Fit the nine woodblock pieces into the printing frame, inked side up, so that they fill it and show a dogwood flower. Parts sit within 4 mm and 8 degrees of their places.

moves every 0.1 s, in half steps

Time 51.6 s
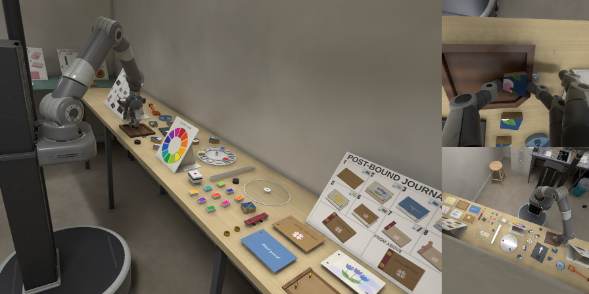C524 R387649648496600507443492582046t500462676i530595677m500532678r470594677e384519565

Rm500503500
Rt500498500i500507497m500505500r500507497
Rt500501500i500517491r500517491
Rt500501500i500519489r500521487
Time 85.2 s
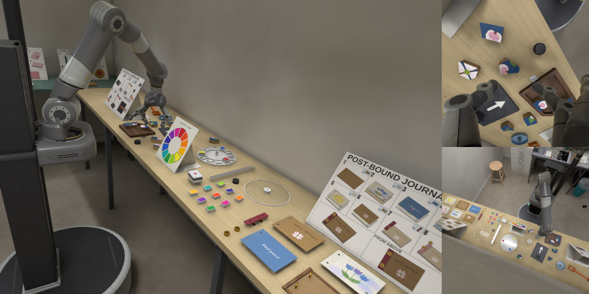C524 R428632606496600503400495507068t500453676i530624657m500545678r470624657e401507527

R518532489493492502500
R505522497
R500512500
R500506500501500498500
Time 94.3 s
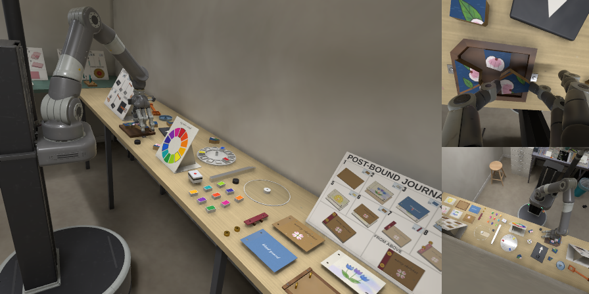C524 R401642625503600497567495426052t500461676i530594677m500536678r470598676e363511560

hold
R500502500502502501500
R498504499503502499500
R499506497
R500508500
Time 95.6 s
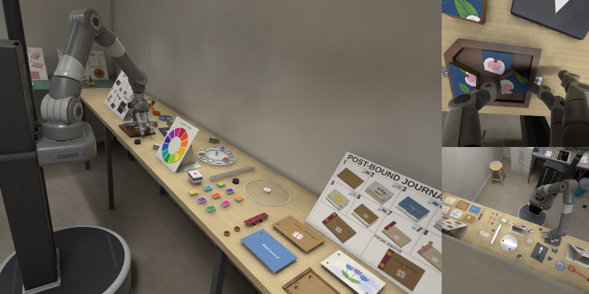C524 R401648626504600497566496425052t500461676i530594677m500536678r470598676e363513562

R504504499
R503504499
hold
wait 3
Rt500506499m500492498
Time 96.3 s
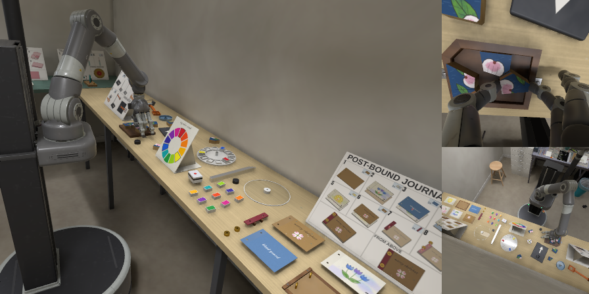C524 R401649626504600498566496425052t500461676i530594677m500536678r470598676e364514563

Rt500501500m500499500
Rt500499500m500501500
Rt500498500m500503500
Rt500497500m500504500
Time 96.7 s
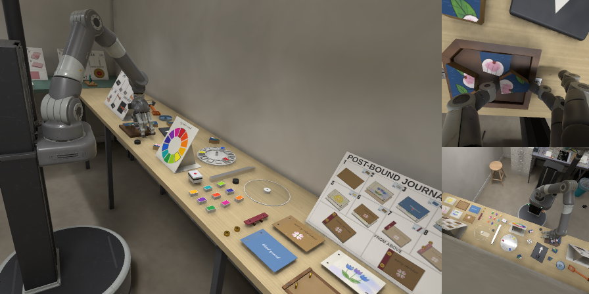C524 R401649626504600497566496425056t500458676i530594677m500537678r470598676e364514563

R500502500t500496500m500505500
hold
Rt500498500m500505501
hold
Rm500504501
hold
Rm500504501
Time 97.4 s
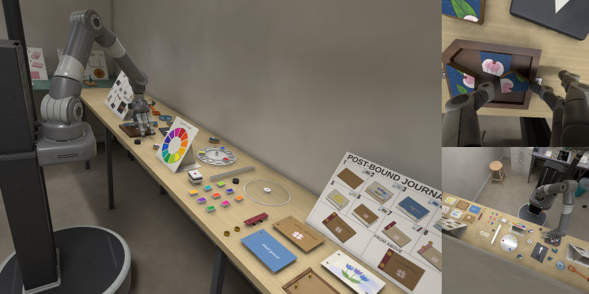C524 R401649626504600497566496425062t500455676i530594677m500541678r470598676e364514563

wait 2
R500492500
R501482498
R501466498i500510495m500500499r500509495
R500454500t500500499i500517491m500498499r500516491
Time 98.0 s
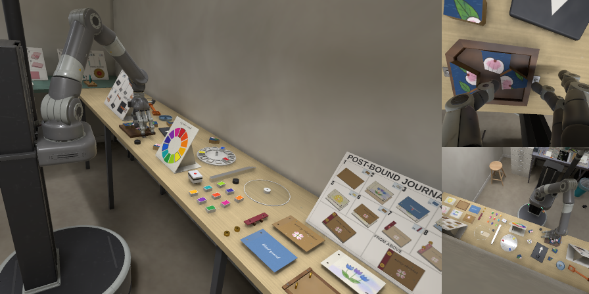C524 R401645626504600498566496425065t500455676i530595676m500544679r470599675e363512560

R499452502i500521487r500520487
R500460500t500501500i500519487r500517487
R499474502i500514489r500510491
R500486500i500510492r500509492
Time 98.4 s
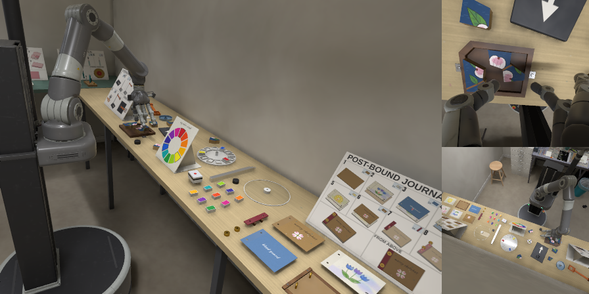C524 R401636626504600498566496425063t500456676i530619662m500542678r470616665e363509556

R500494500r500508493
hold
Rr500506494
Ri500501499r500503497
Rt500499500r500505496
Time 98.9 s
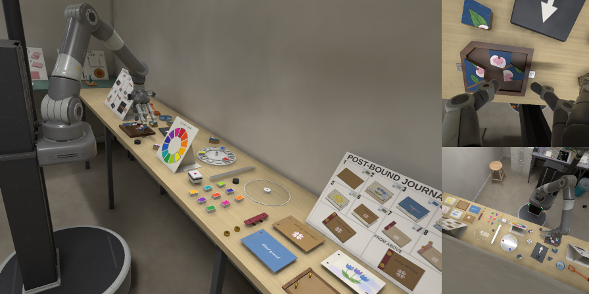C524 R401635626504600498566496425063t500456676i530624657m500542678r470619662e363509555

Rt500493502m500507502
Rt500477505m500522504r500505496
Rt500461502m500538502r500504496
Rt500458498m500539498
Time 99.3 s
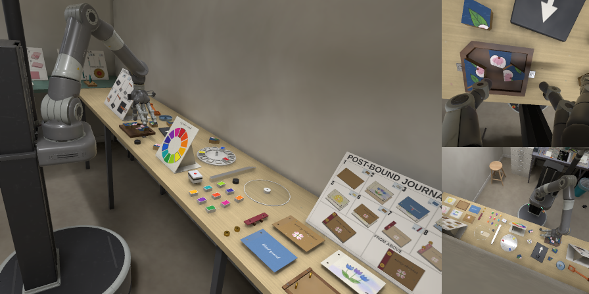C524 R401635626504600498566496425115t500431681i530625657m500569682r470623659e363509555

Rt500471496m500529496
Rt500485497
Rt500491497
hold
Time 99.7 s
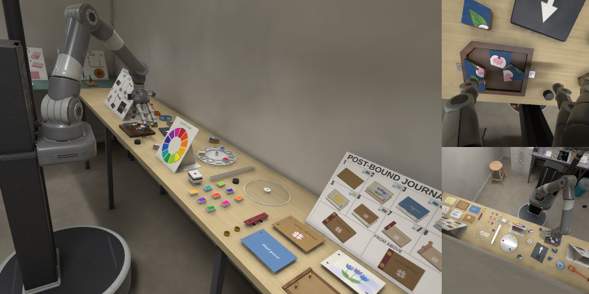C524 R401635626504600498566496425152t500410677i530625657m500591678r470624657e363509555

R502500501t500502499m500496500
R508496509502496501500t500511500m500488500
R516494517506490500500
R523492528514482496500t500510499m500489499
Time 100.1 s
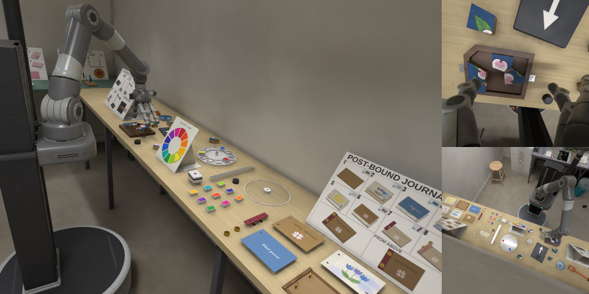C524 R404635629504600501570498429138t500418677i530625657m500579678r470624657e364509556

R527492534519476491500t500508499m500489499
R530492537525472487500t500507499m500489500
R532492539530470484500t500506500m500488500
R532492537531468482500t500507500m500487500
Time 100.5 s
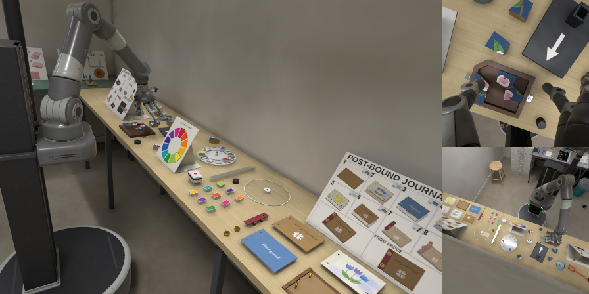C524 R411633638511597521584502446117t500426676i530625657m500566678r470624657e366507552

R533494535529468480500t500507500m500488500
R534494540526466477500t500508500m500488500
R533496542520462475500t500508499m500488500
R536496547510460476500t500509500m500488497
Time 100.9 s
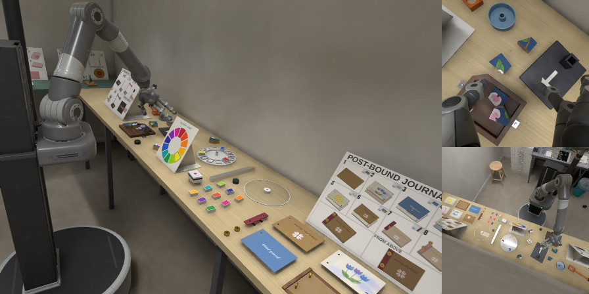C524 R417632646518590539594495468097t500433676i530625657m500553678r470624657e371507550

R540496548501460477500t500509500m500488492
R541494550491460482500t500510500m500487486
R539496550481460486500t500510500m500488485
R538496552476462490500t500510500m500491490
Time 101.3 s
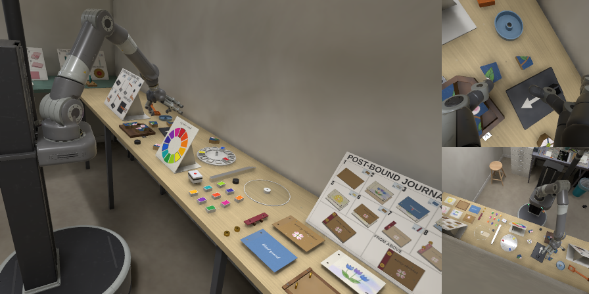C524 R427631658517591537598480503067t500444676i530625657m500535663r470624657e378512557

R536498551470466495500t500510498m500497495
R536498547469468499500t500512491m500498498
R534502544470470501500t500512487
R532504539472474504500t500512484m500499500
